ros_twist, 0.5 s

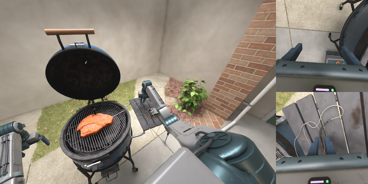R 674 -478 44, 15 9 -98, -45 -88 -15, 19. L 714 335 19, 0 0 -100, 0 -100 0, 110. Camera 128 -50 656, 67 -46 -58, -56 -83 0

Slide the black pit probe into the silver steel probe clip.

right_twist: {linear: {x: 0.012, y: 0.008, z: -0.047}, angular: {x: 0.10, y: 0.06, z: 0.00}}
right_gripper: {position: 0.000}
left_twist: {linear: {x: 0.000, y: 0.000, z: 0.000}, angular: {x: 0.00, y: 0.00, z: 0.00}}
left_gripper: {position: 0.110}
